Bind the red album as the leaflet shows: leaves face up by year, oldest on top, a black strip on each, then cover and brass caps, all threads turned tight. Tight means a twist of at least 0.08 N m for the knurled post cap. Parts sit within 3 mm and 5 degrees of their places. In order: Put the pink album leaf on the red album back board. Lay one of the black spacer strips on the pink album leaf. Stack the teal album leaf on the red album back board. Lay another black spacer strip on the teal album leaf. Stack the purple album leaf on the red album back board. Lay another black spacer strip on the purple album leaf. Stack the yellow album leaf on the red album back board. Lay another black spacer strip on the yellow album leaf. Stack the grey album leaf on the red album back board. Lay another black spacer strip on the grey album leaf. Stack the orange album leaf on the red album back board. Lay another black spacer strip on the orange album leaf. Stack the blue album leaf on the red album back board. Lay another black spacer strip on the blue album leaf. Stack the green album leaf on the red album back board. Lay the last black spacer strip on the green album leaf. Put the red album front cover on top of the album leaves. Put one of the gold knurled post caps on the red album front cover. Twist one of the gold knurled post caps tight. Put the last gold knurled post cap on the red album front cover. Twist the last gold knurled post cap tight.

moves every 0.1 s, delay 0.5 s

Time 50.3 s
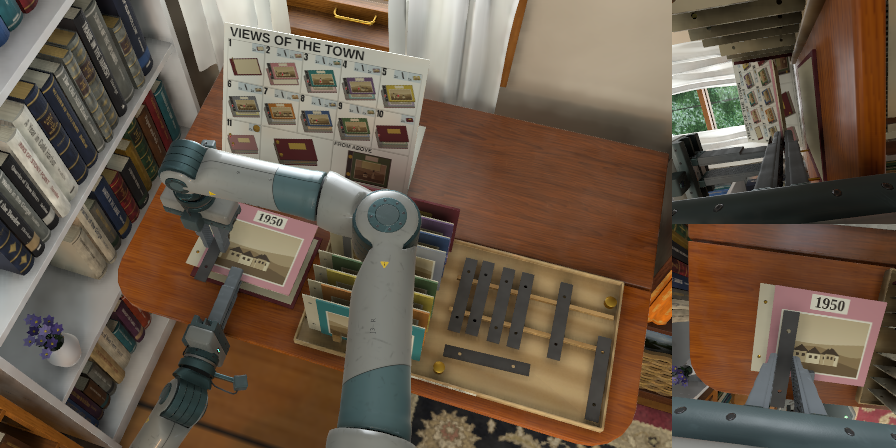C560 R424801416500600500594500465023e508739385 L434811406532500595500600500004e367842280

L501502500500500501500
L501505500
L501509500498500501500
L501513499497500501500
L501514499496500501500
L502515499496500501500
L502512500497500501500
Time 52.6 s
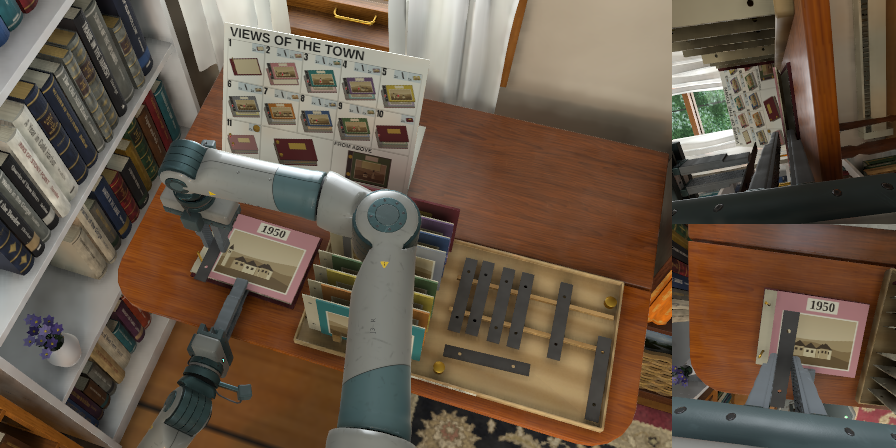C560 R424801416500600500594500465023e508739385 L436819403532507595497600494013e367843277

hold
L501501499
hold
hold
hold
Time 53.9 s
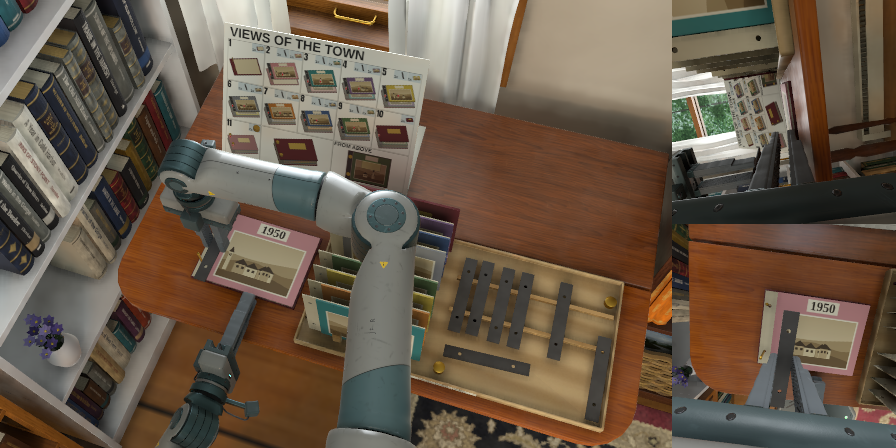C560 R424802416500600500594500465023e507739385 L439818396532506595497600494012e369845272

R493512513
R496510508
R499508504
R501507501
R501507500
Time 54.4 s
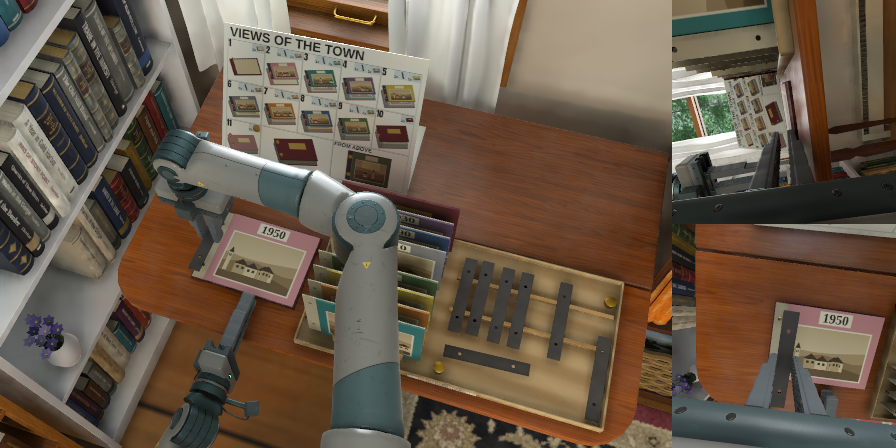C560 R419807425500600500594500465023e498742386 L439818396532507595497600494012e369845272

R501507500
R501506500
R501504499
hold
hold
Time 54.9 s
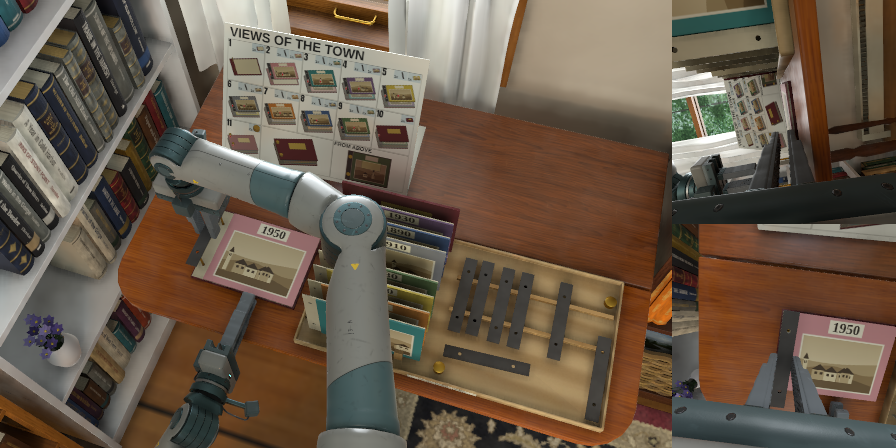C560 R417810428500600500594500465023e495744386 L439818396532507595497600494012e369845272

R502501499
hold
hold
R501502499
R501504499
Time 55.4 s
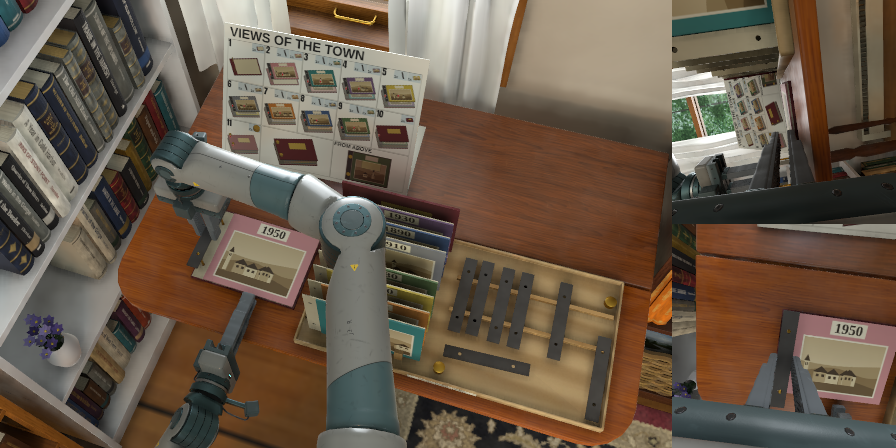C560 R417812428500600500594500465023e495745386 L439818396532506595497600494012e369845272

R501508500
R501512500
R501516499
R501518499
R502517499
R502515499
R502512499
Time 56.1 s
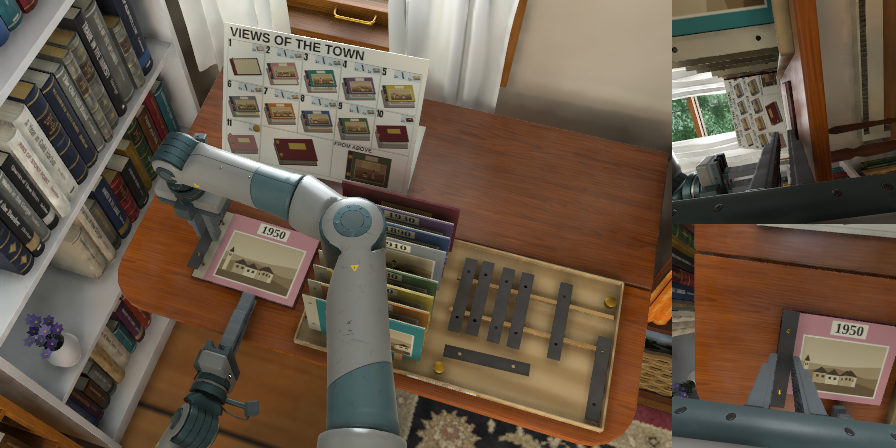C560 R417813428500600500594500465023e495745386 L439818396532506595497600494012e369845272

R501508500500499500510
R501505500500499500506
hold
hold
hold
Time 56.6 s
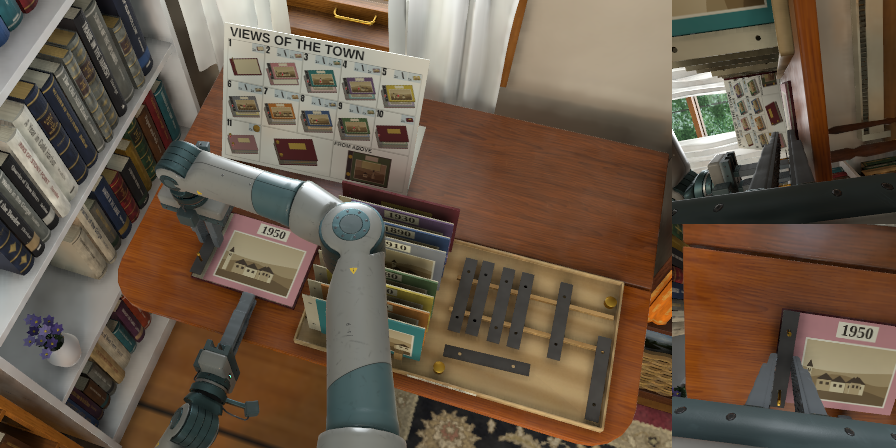C560 R417820428500600500594500465023e495749386 L439818396532507595497600494012e369845272

hold
R501497499
R502494498e484493500
R504488496501499501500e489488501
R507482493502496501500
R511475488503493502500
R516469482503489502500
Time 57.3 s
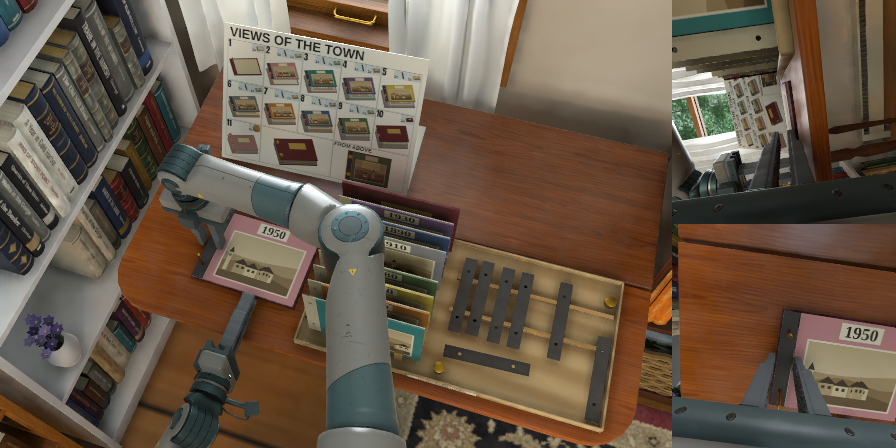C560 R417822428500600500594500466029e494750386 L439818396532506595497600494012e369845272

R521465476504485503500
R525463471505481503500
R528462467507479503500
R530462464507477503490
R531462463507477504500
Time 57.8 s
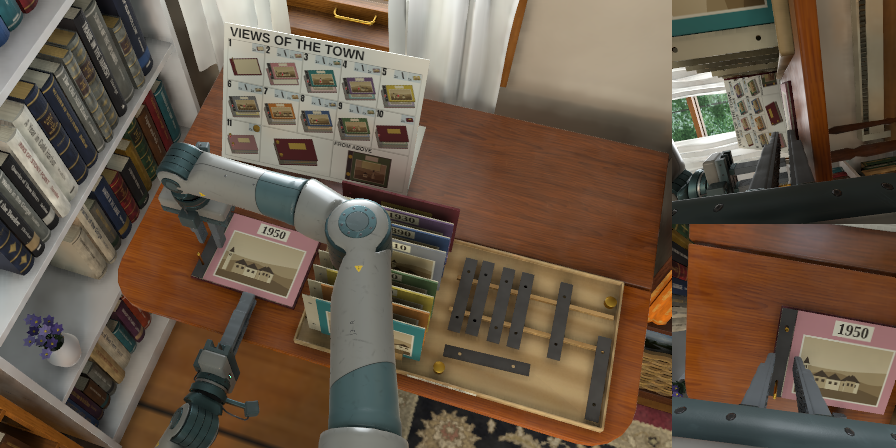C560 R418816426499600502595501469029e499746386 L439818396532506595497600494012e369844272

R531462462506477504500
R531462463507476504500
R531463462507476504500
R532464463507476504500
R534467464506476503500
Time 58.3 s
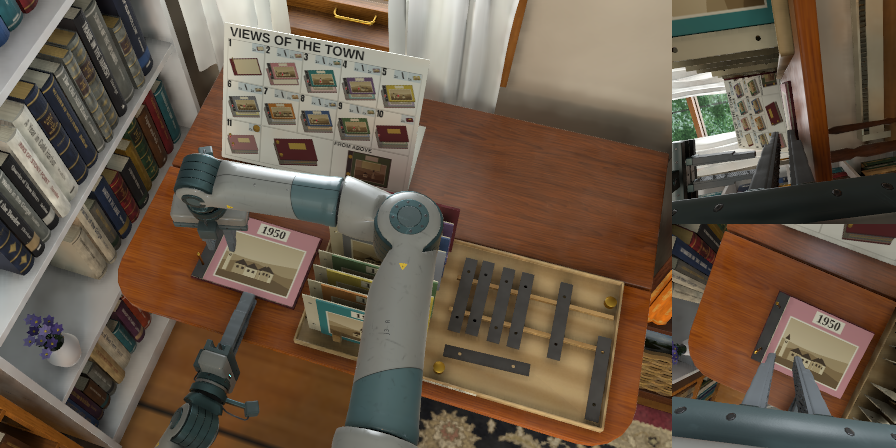C560 R429798413493599512600507500019e522737382 L439818396532506595497600494012e369844272

R537472467506476503500
R541478469507476504500
R546485472507476504500e544498472
R551491475507477504500e547501466
R555497478507477504500
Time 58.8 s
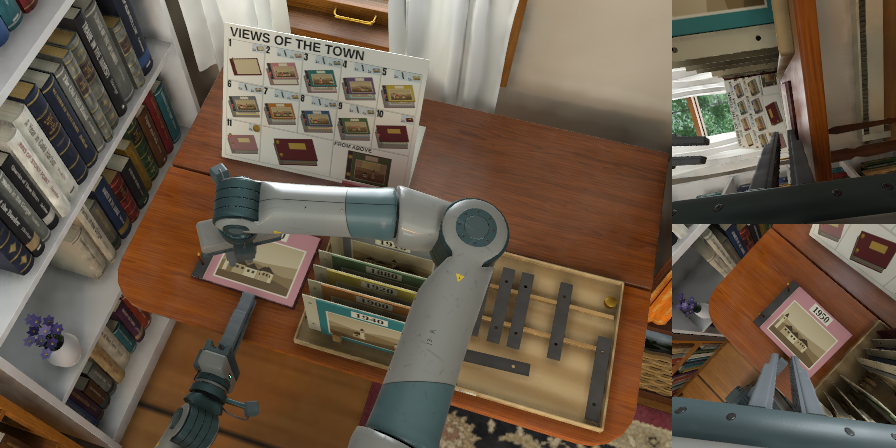C560 R440784398483597518594511531019e539732376 L439818396532506595497600494012e369844272

R557501480507476504500
R559504481507476504500
R558504481507476504500
R556504481506478503500
R552503482506479503500
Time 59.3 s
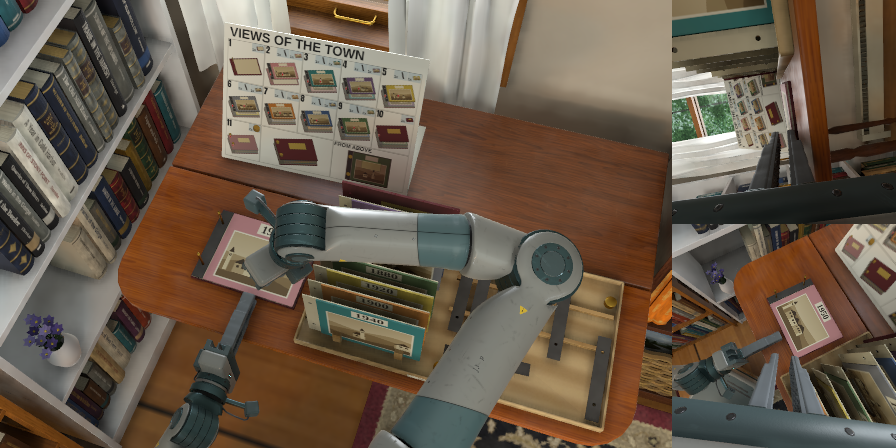C560 R457774385471593521578509562019e563732360 L439818396532506595497600494012e369845272

R545503485506482503500
R537503488505485502500
R527503491503489501500
R519503494502492501500
hold
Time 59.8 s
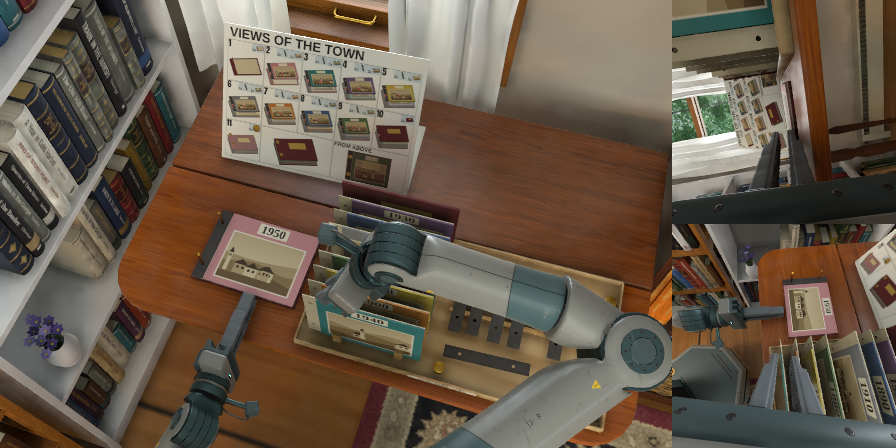C560 R480775376459589520552505586019e588739331 L439818396532506595497600494012e369845272

hold
hold
hold
R502505500
R502510500
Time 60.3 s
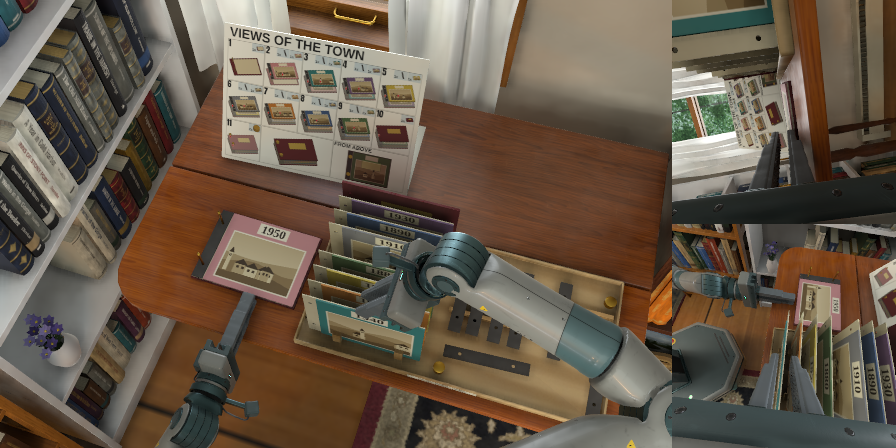C560 R495775371453587516533500594019e596740311 L439818396532506595497600494012e369845272

R502519499
R502526499
R502531499
R502531500
R502525500
R501518500
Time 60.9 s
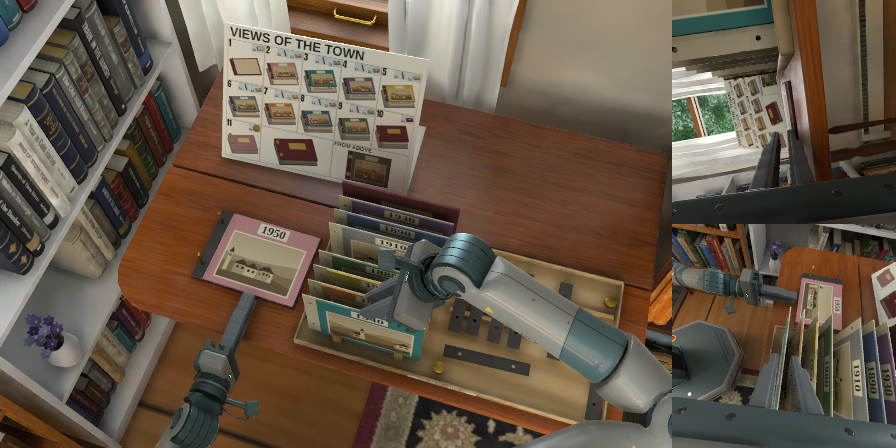C560 R496777371453587516531500595019e597741309 L439818396532507595497600494012e369845272

hold
R501505499
R502503499
hold
hold
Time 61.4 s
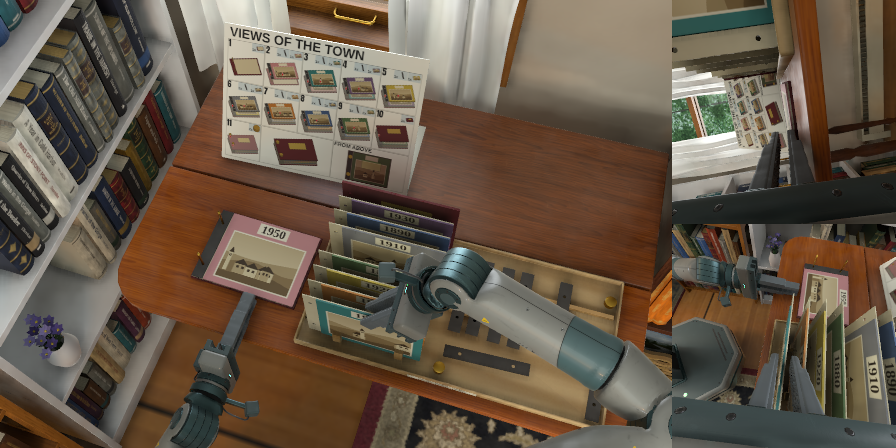C560 R496788371453587516531500595019e598741307 L439818396532507595497600494012e369845272

R502501500500500500481
hold
hold
hold
hold
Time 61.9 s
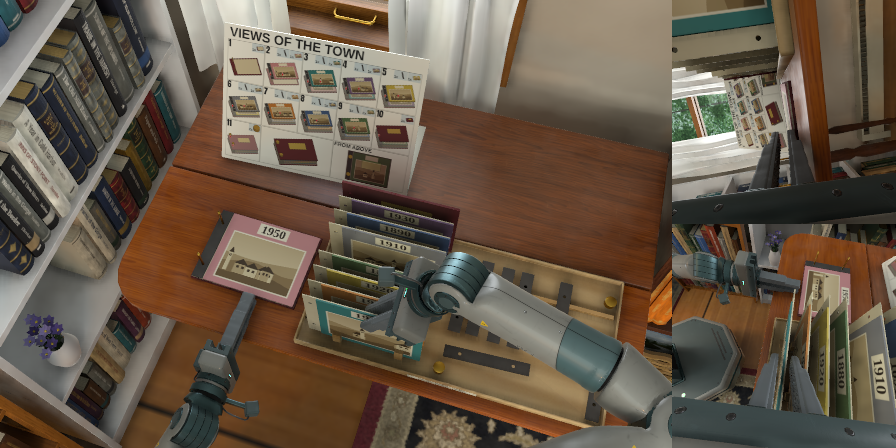C560 R496790371452587516531500595019e598741307 L439818396532507595497600494012e369845272

hold
R501498500
R501494500
R502484499
R502474499
R502460499
R501449500
R501440500
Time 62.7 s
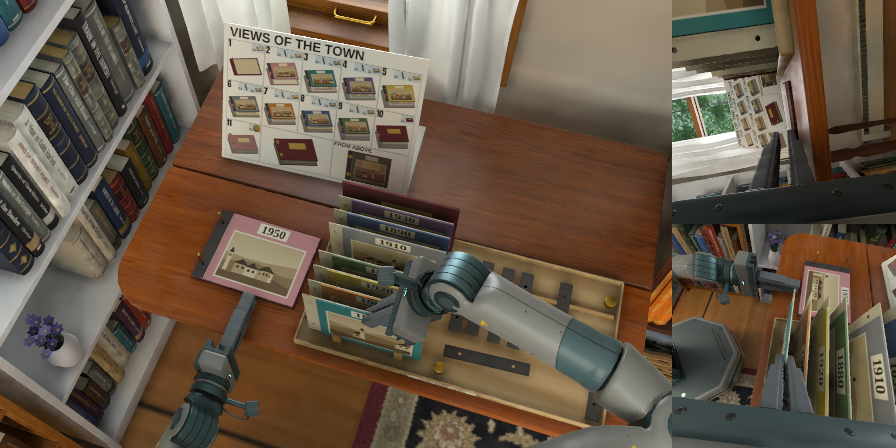C560 R496789371453587516531500595004e597741307 L439818396532507595497600494012e369845272

R502434500
R502433500499500501500
R503436501498500501500
R504446502495501503500
R505458504492502505500e482488535
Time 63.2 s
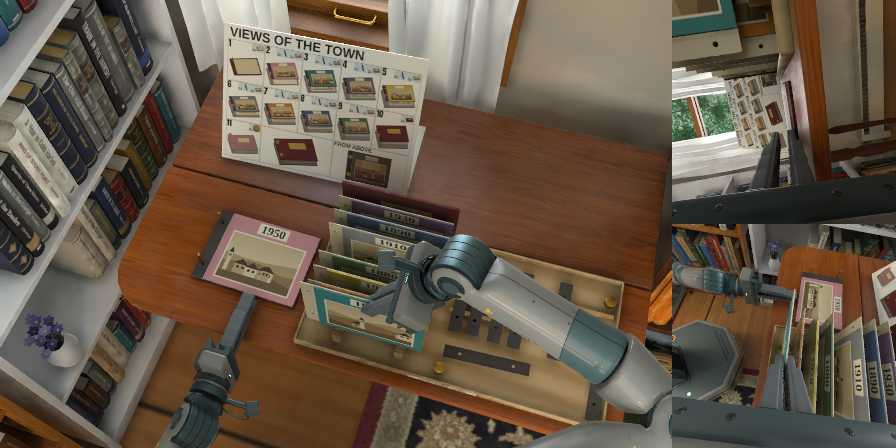C560 R496772371453587516532499595004e596740311 L439818396532506595497600494012e369845272

R507474507489504508500e487491525
R509485510486505510500e491494517 L502500499500500500512
R511496513483506512500 L501498498
R512501514481507513500 L501494497
R513504514480507513500 L500484497501500500500
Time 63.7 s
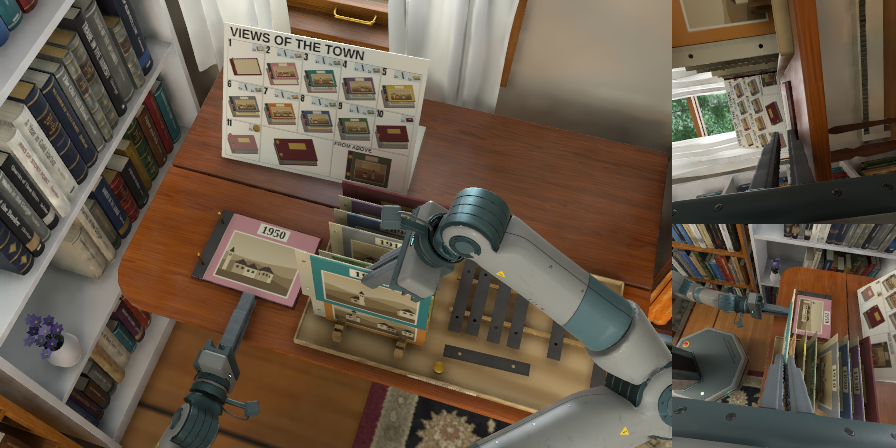C560 R496748371451586514532503595004e593737320 L439818396532506595497600494012e369845272

R512505514481507513500 L500472496
R512505515481507513500 L500458496502500500500
R512506515481507513500 L500446496502500499500
R513507515480507513500 L501437497502500499500
R513509515480507513500 L502432498503501499500
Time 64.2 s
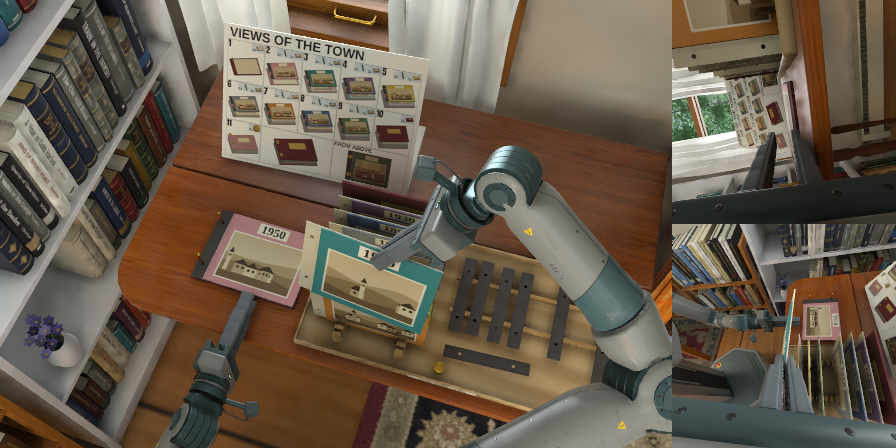C560 R500743376438579499537530588004e592737322 L439817395532507595498600494024e369845272

R513511516480508513500 L504430498503501499500
R513513516480508513500 L507432498503502499500
R513514516481507513500 L516439495502505499500
R514515516481507514500 L527449491502509499500
R514515517480507514500 L542461485501514500500
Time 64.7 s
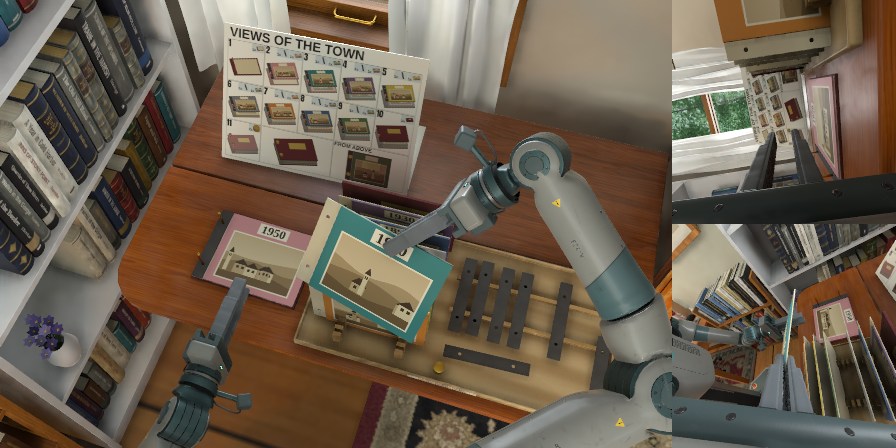C560 R504745382423562485535561571004e593739321 L439796394532504595499600496024e368842281

R514515517480507513500 L554471481501518500500
R514516518480507513500 L565478477501521500500
R514516518480507513500 L570484475500523500500e500482523
R514515518481507513500 L570487477500523500500e500481523
R513515517481507512500 L567489480500522500500
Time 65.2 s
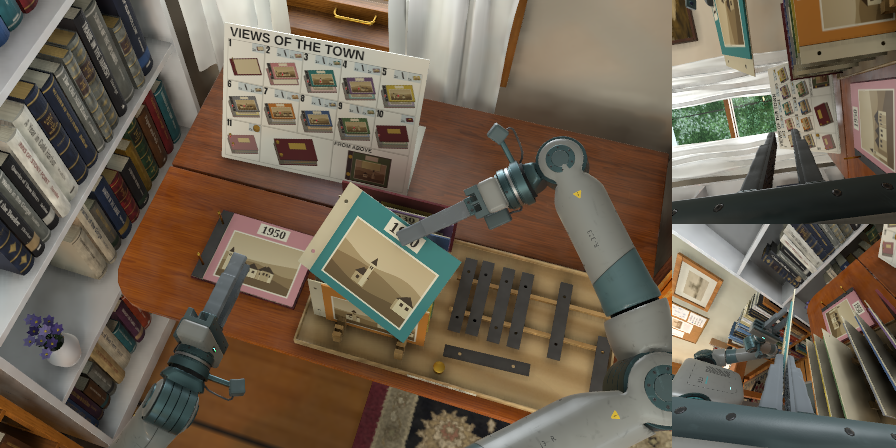C560 R510750389410537479525586544004e593741321 L446769391541500591500600500024e370830302

R512513516484506511500 L557491485500519500500
R510511513486505509500 L546494490500515500500
R508508509490503507500 L531497496500511500500
R505506506493502505500 L520499499500507500500
L510501501
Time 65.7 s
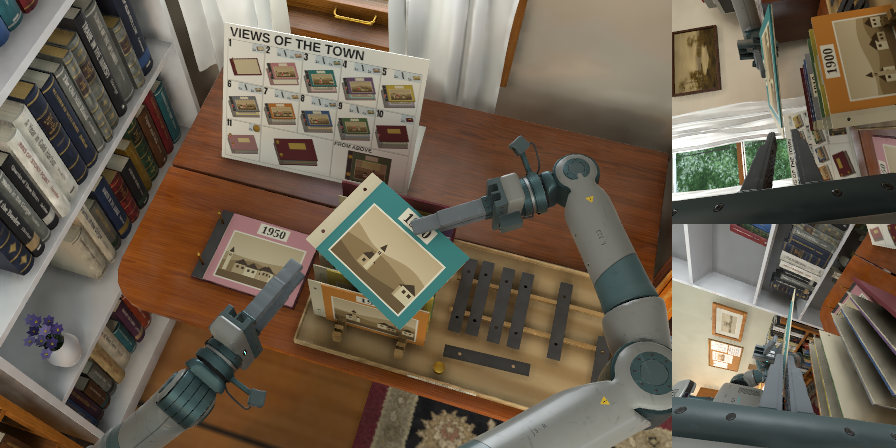C560 R516756397403513481510598515004e591744325 L474761381566500575500600500024e376822313

hold
hold
hold
hold
hold
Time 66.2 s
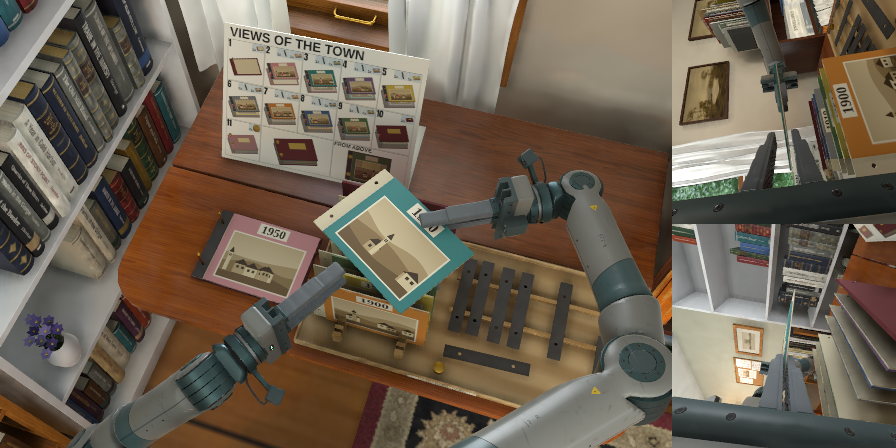C560 R518759401401501485501600501004e590746327 L486759378577500564500600500024e377817319

R502502500
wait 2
L504501501
L506501503
L512501508
L516501512
L519501515
L519501515
L515501512
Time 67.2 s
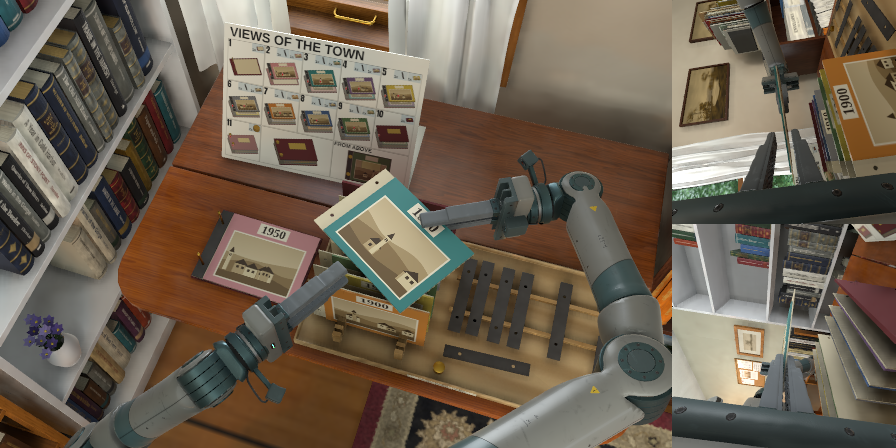C560 R518759401401500486500600501004e590746327 L487759379577500563500600500024e378816319

L511501508
L507501504
hold
hold
hold
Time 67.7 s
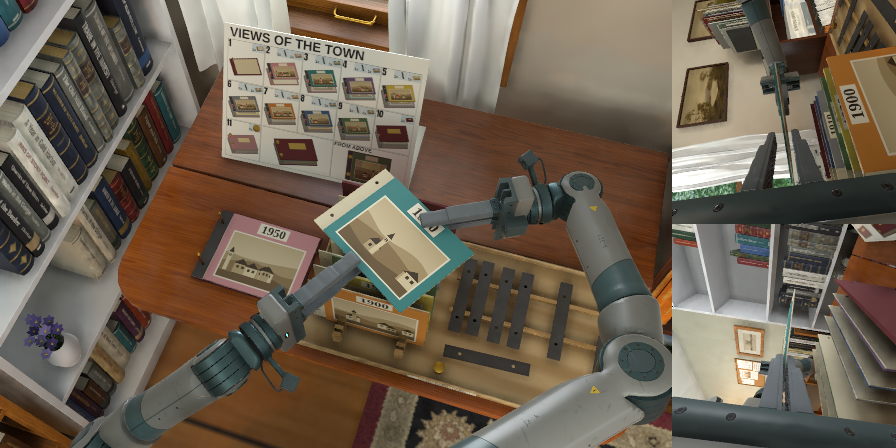C560 R518759401401500486500600501004e590746327 L493759384577500563500600500024e382814321

L502501500500500500476
hold
hold
hold
L501501499
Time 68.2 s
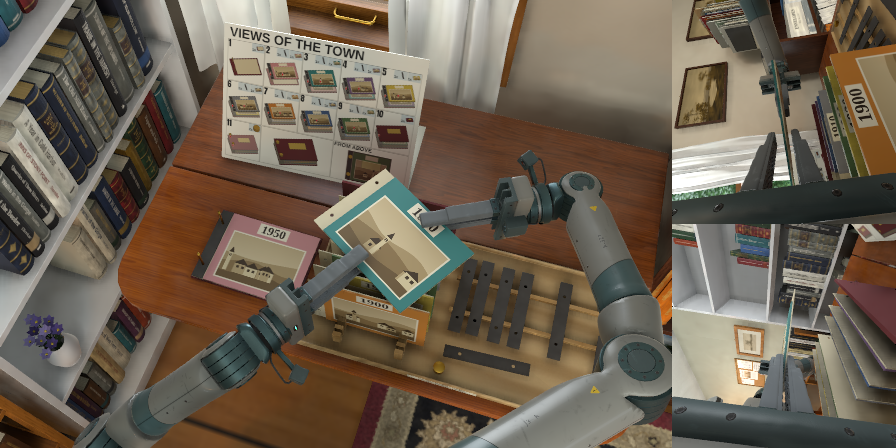C560 R518759401401500486500600501004e590746327 L495759386577500564500600500024e384813322

hold
hold
R502502500500500500522
hold
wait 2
R504502501
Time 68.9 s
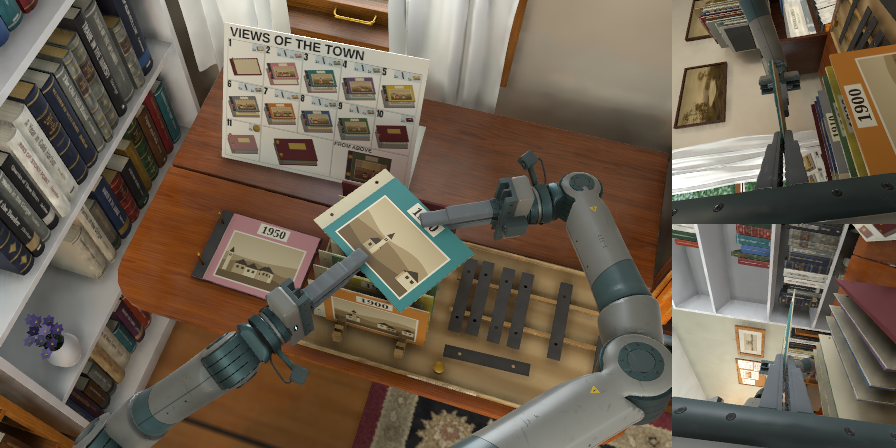C560 R518759401401500486500600500004e590746327 L495759386577500564500600500004e384813322

R507502501
R514502502 L500501501
R522502503500500499500 L497501501500499500500
R528504503499501496500 L491502503500497500500
R532507502499502492500 L484504505500495500500
R531510499499503487500 L475505508500492500500e485513487
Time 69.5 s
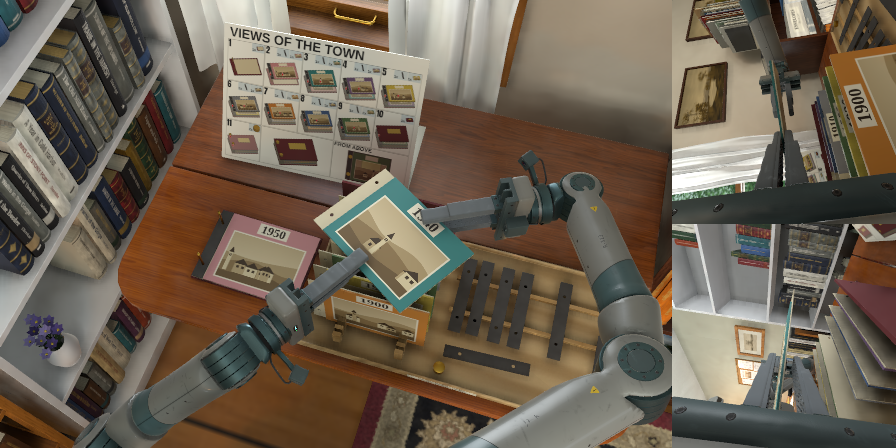C560 R519759401401500486500600500026e590746327 L495759386577500563500600500004e384813322

R528514496499503483500 L466506511501489500500
R524516494499504480500 L457507514501487500500
R521518493499505477500 L449509516501485500500
R520518492499506476500 L443510519500483500500
R520519492499506475500 L440510518500482499500
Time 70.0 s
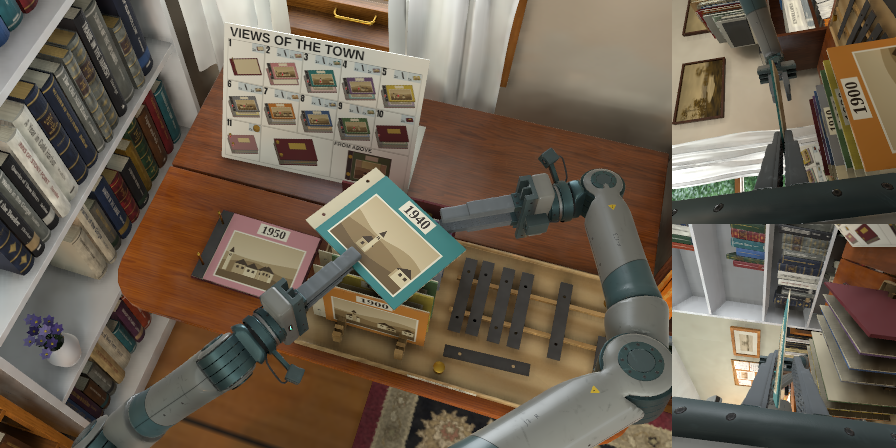C560 R528761401401506487506600499026e590746327 L491760387575500566500600500004e383814322

R521519492499506476500 L440512518500482499500
R521519492499506476500 L442514517500482500500
R521518491498506476500 L446518516501484500500e483519475
R521517491498506475500 L454523514501486500500
R522517491498505475500 L462531511500488500500
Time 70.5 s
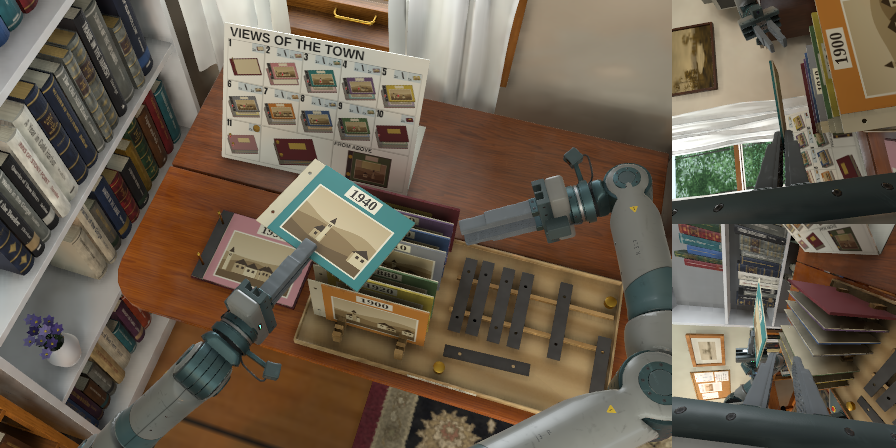C560 R537767398407535493536593496026e593743320 L471763394560500580499600500004e378820315

R522517491499505476500e504499491 L471538508500491500500
R522517491499505476500e503500492 L480545505500494500500
R523517491499506476500e503501494 L489552503500496500500
R521521492498506476500 L496555501
R519528493498506476500 L500554500
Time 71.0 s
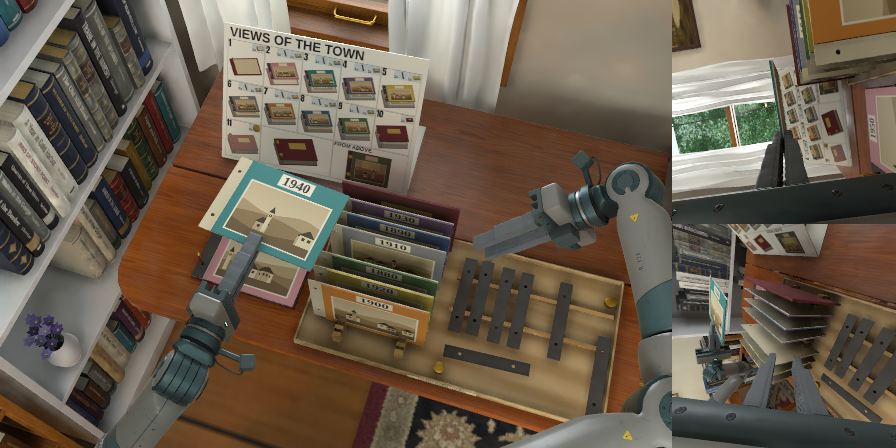C560 R546775394427569499568572488026e597740310 L446771402538500592500600500004e373829304

R516536494498505477500 L501550500
R514544496499505478500 L501543499
R511551497499505478500 L501535499
R509556498499505479500 L502527499
R507554499499504481500 L501519500
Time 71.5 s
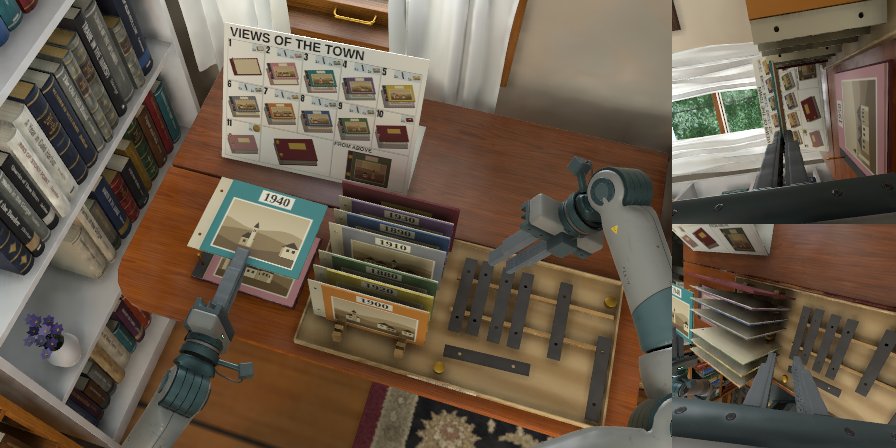C560 R554781391453588502586547480026e598740307 L441790404533500595500600500004e372837293

R506548500499503483500 L501512500
R505538500499503487500 L501507500
R503527500500502491500
R503517499500501495500
hold
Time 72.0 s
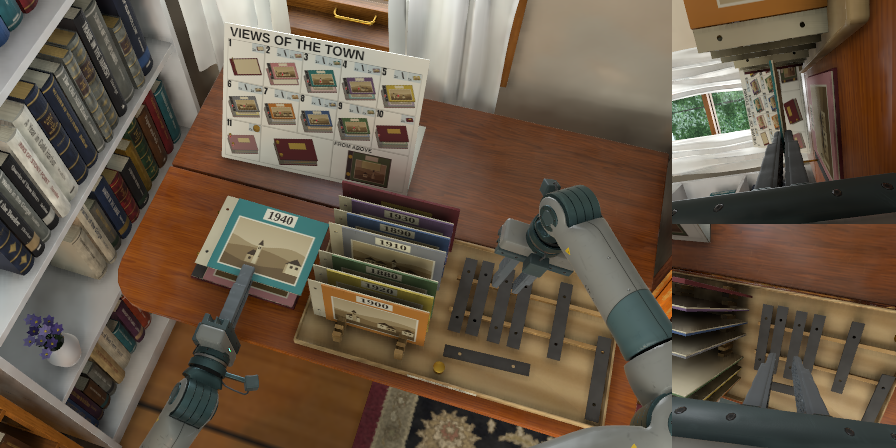C560 R559801389483599501595516472026e598740306 L441805404532500595500600500004e372842282

R501505499500500499500
R501503500
hold
hold
R501503500
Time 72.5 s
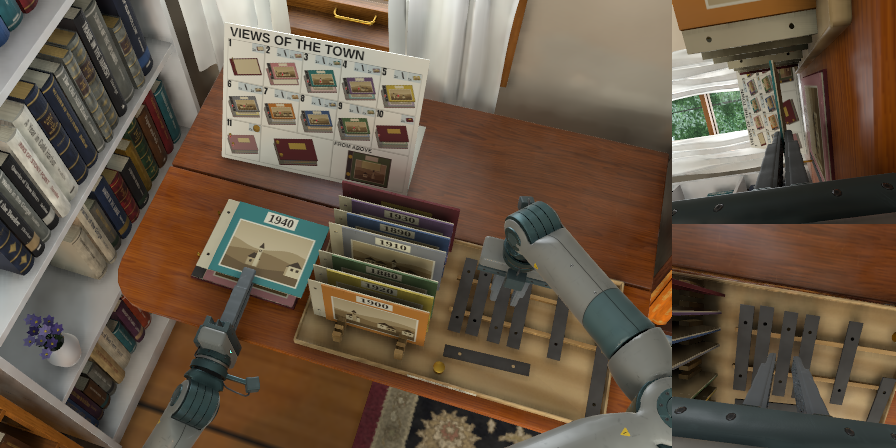C560 R560814389499600500595501469026e596741311 L441808404532500595500600500004e372842280

R501506500
R501510500
R501514500
R501515500500501500500
R501515499
R500512500
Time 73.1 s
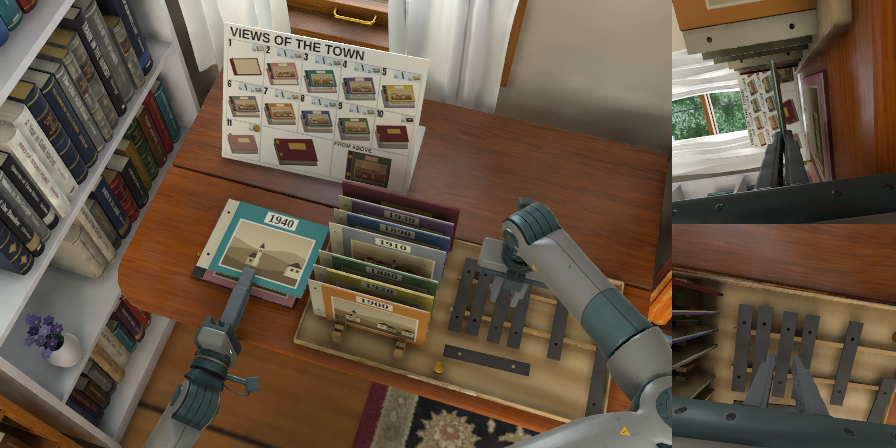C560 R560815389500600501595500469026e596741311 L441808404533500595500600500004e372842280

R501509499
R501506500
hold
R501502500
hold
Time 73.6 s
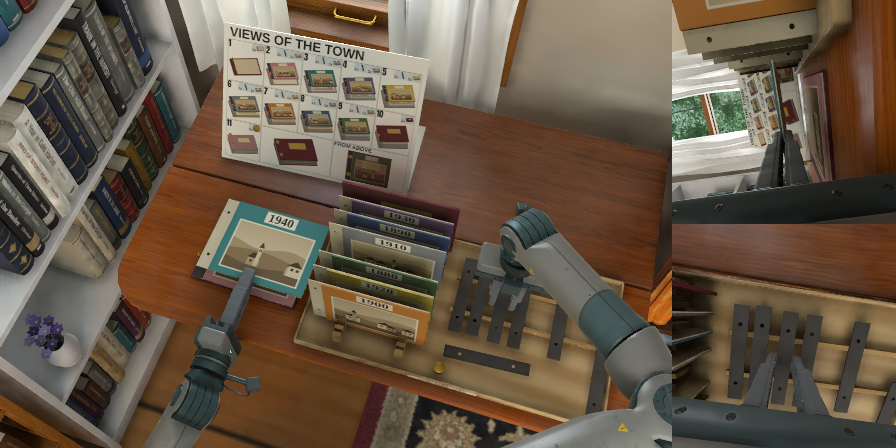C560 R560819389500600500595500468026e596741312 L441808404533500595500600500004e372842281

R501501500499500500474
hold
hold
hold
hold
hold
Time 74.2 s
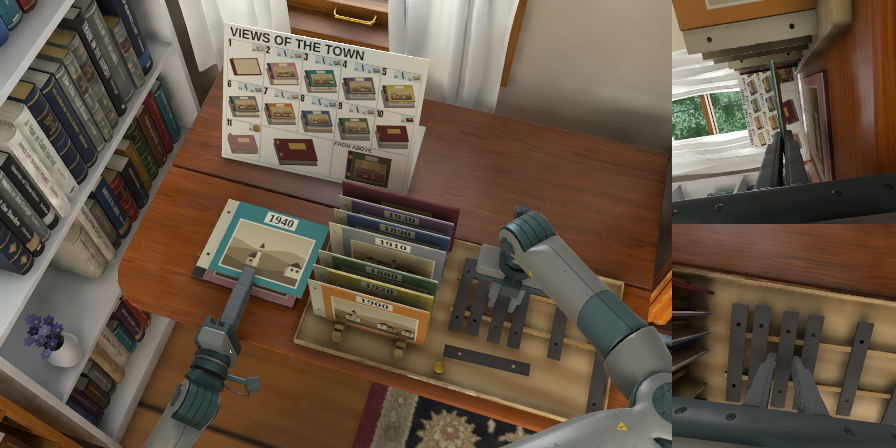C560 R560821389500600500595500468023e596742312 L441808404533500595500600500004e372842281

R501500499
R500497499
R499490500
R496482501
R493471501
R489460501
R484449502
R481442503
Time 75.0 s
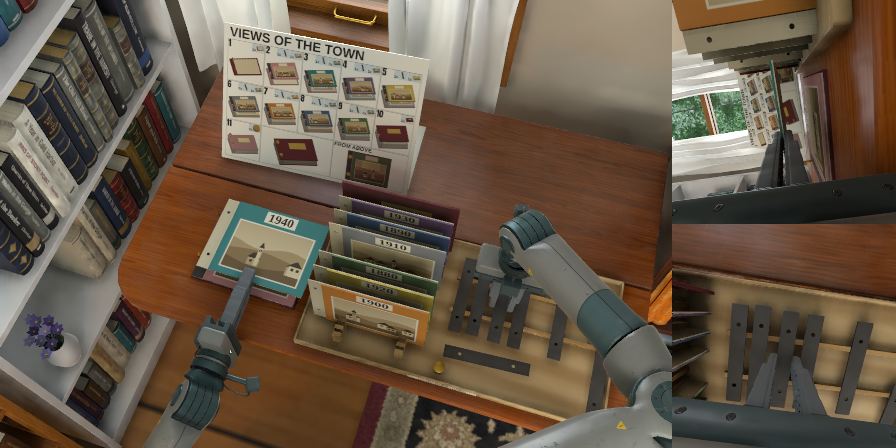C560 R560820389500600500595499468023e596741312 L441808404533500595500600500004e372842280

R479438504
R476438504
R472443504
R465451505e479496543 Le491500497
R457463507
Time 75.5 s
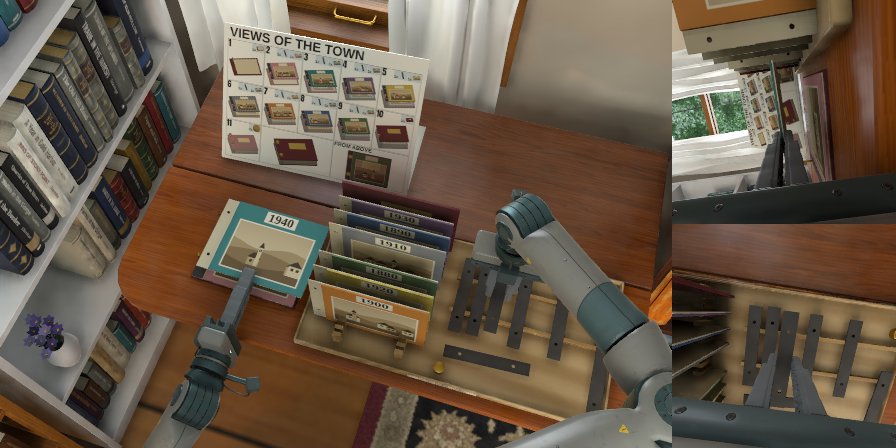C560 R556807390500600500595500468023e596741313 L441808404532500595500600500004e372842280

R450474508500500500500
R442485509
R436494510
R432498511
R430501511e453489556
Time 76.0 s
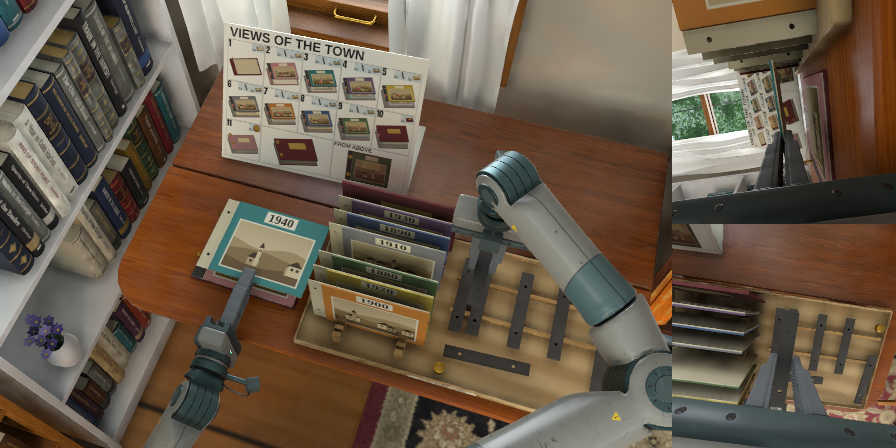C560 R545781392500600500595500468023e592741323 L441808404532500595500600500004e372842280

R429502511500501501500e451485553
R430501511e448477550
R430501511e445478548
R430501512e440480547
R431503511e437479544
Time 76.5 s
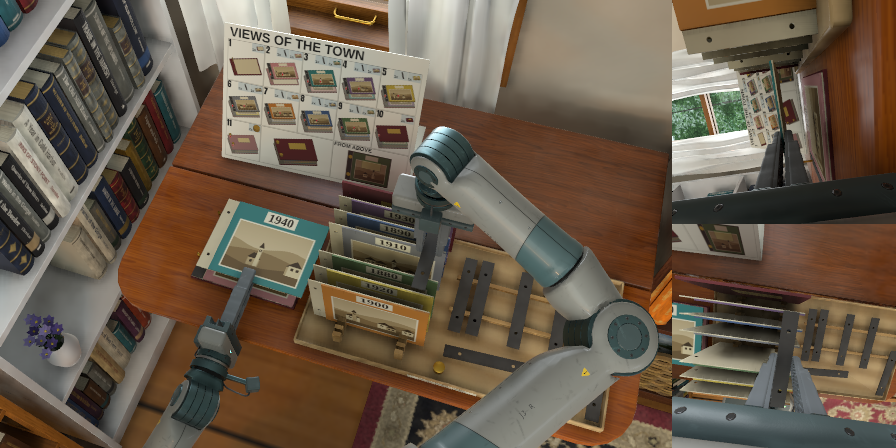C560 R517774397501600500595499468023e578739346 L441808404532500595500600500004e373842280

R432505511e436479540
R433510511
R435516511
R437524510
R439530510
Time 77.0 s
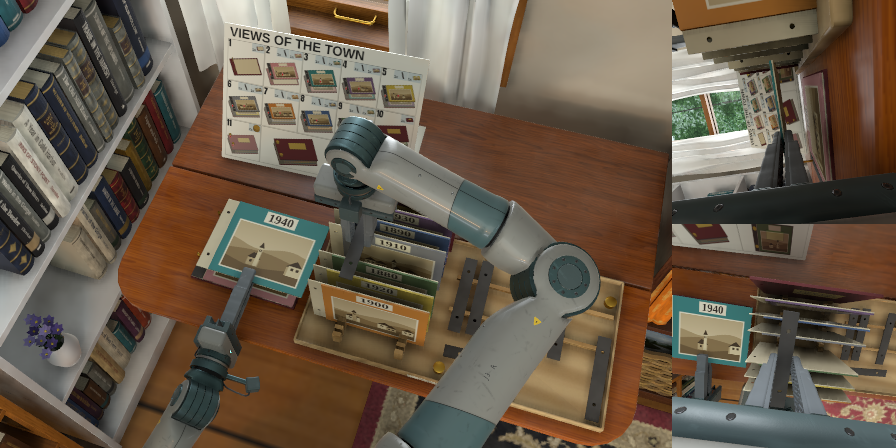C560 R490774403501600500594499467023e563733360 L441808404532500595500600500004e373842280

R440535509
R441538509
R444539509501501501500
R447537509
R454533507
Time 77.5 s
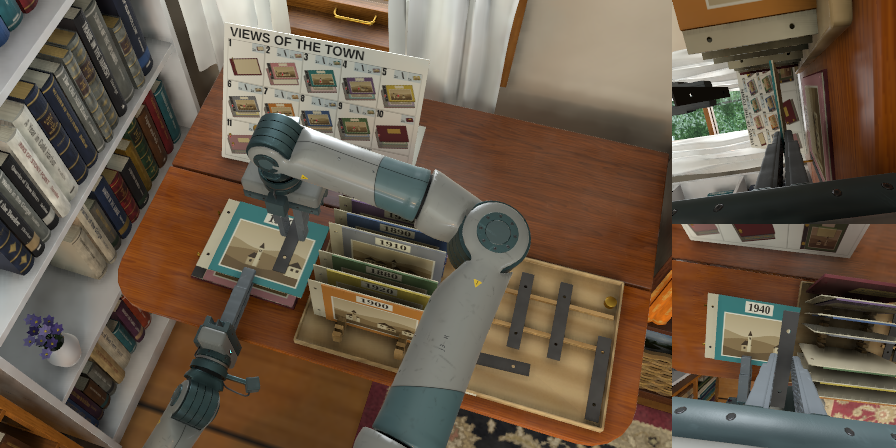C560 R461778408501600500594499467023e541729374 L441808404532500595500600500004e373842280

R462527506
R474520504
R483513503
R492507501
hold
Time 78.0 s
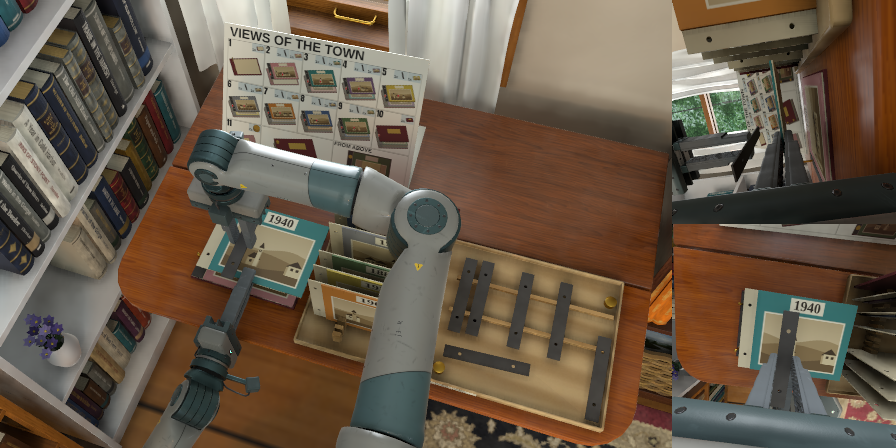C560 R436794413501600499594499466023e519735383 L441808404532500595500600500004e373842280

hold
hold
hold
hold
R501500499
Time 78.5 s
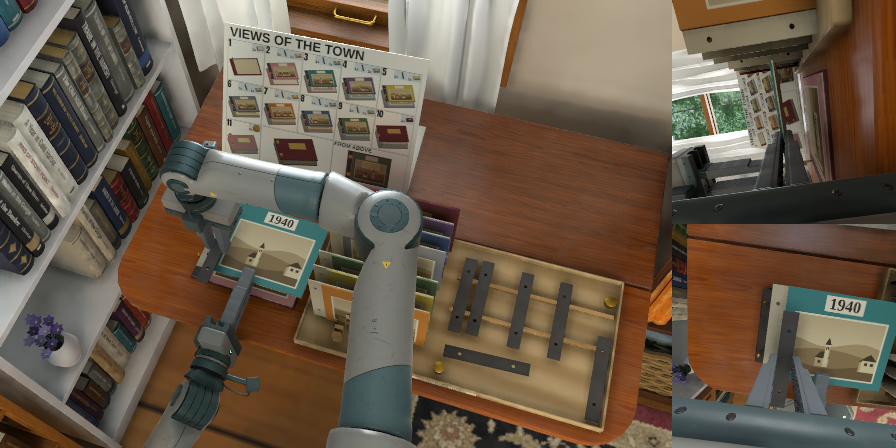C560 R424801415500600500594500466023e508739385 L441808404533500595500600500004e373842280

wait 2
L499501500
L496501501501500500500
L490501503
L487502504
L487503504
L490504503
L495505502500499500500
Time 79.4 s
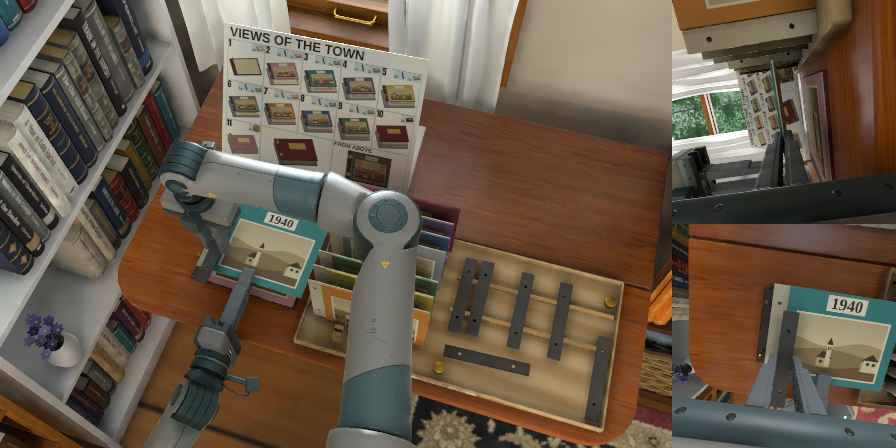C560 R424801415500600500594500466023e508739385 L440808404533500595500600500004e372842280

L498505501
L500506500
L501507500
L501507500
L501506500
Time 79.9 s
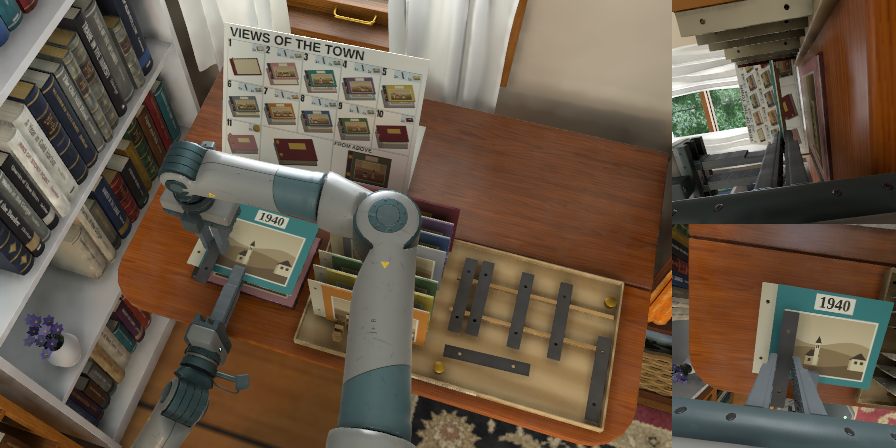C560 R424801415500600500594500466023e508739385 L435809406533499595500600501004e368842281

hold
hold
hold
L502504499500500501500
L502506499499500501500
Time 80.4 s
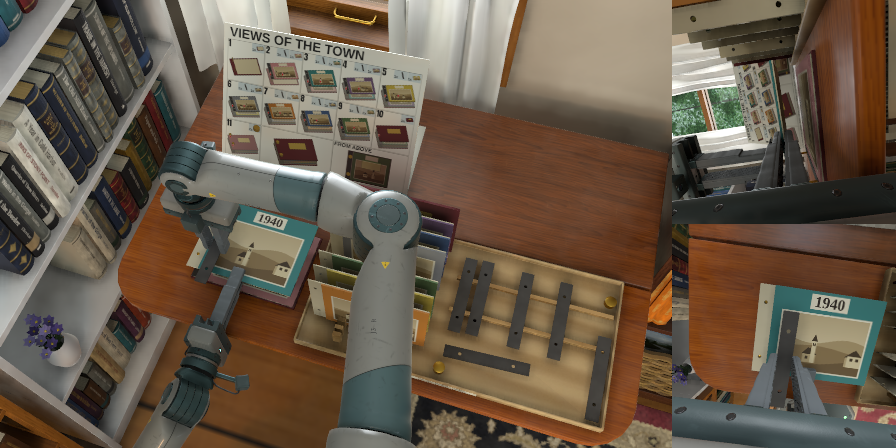C560 R424801415500600500594500466023e508739385 L435811406532499595500600500004e369842279

L501512499497500501500
L501516499495500501500
L501517499493500501500
L501516500493500500510
L502512500494500500506
hold
